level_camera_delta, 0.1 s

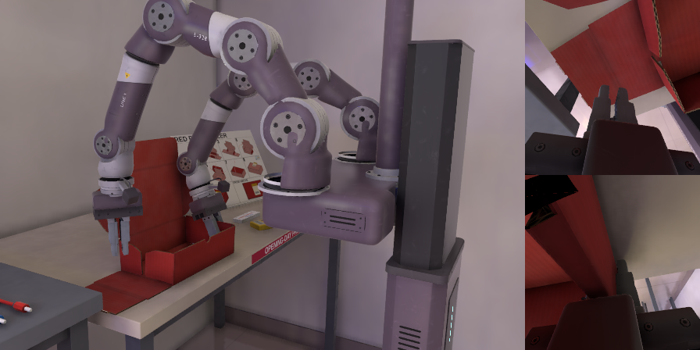R -107 404 1198, 37 91 -20, 50 -1 87, 14. L -296 336 930, 1 100 0, 91 -1 40, 10. Base. Camera 435, 0 18 98, 100 -2 0

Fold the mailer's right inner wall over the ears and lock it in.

R503514500501500498497 L485515482498467501497 B500500500
